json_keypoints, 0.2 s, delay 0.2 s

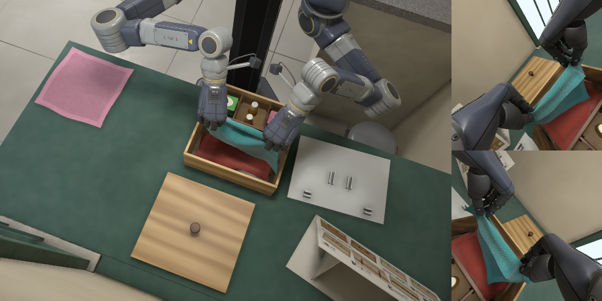R 467 33 207, 1 1 -100, 95 33 1, 1, tips 14 35 126, 20 51 126, 4 50 127, -13 47 122, -27 49 109. L 468 190 210, 0 0 -100, -94 35 0, 1, tips 14 -37 126, 20 -52 126, 4 -52 126, -13 -47 122, -27 -49 110. Base. Camera 896 139 1130, -36 -6 -93, -32 94 7
{"right": {"points": [466.4, 32.7, 327.4, 457.1, 29.9, 207.3, 477.0, 36.8, 207.4], "thumb": [14.4, 34.5, 125.6], "index": [20.0, 51.3, 125.7], "middle": [3.6, 49.8, 126.7], "ring": [-12.7, 46.8, 121.7], "little": [-27.2, 49.3, 109.0]}, "left": {"points": [468.1, 189.9, 330.0, 458.8, 193.6, 210.0, 478.0, 186.5, 210.0], "thumb": [14.4, -36.9, 125.8], "index": [19.9, -52.4, 126.2], "middle": [4.0, -52.5, 126.1], "ring": [-12.5, -46.7, 122.0], "little": [-27.4, -49.3, 109.6]}, "base": [0.0, 0.0, 0.000]}

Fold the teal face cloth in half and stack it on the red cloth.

{"right": {"points": [458.5, 32.7, 362.7, 449.9, 30.2, 242.6, 468.8, 36.7, 242.8], "thumb": [17.1, 58.3, 116.9], "index": [19.7, 41.3, 120.9], "middle": [4.7, 42.2, 122.6], "little": [-27.1, 49.1, 109.0]}, "left": {"points": [459.7, 189.7, 365.0, 451.4, 193.7, 244.9, 470.2, 186.7, 245.1], "thumb": [17.0, -60.6, 117.0], "index": [19.5, -38.4, 121.0], "middle": [4.5, -45.7, 122.6], "ring": [-12.5, -46.6, 122.0], "little": [-27.4, -49.2, 109.6]}, "base": [0.0, -0.3, 0.000]}
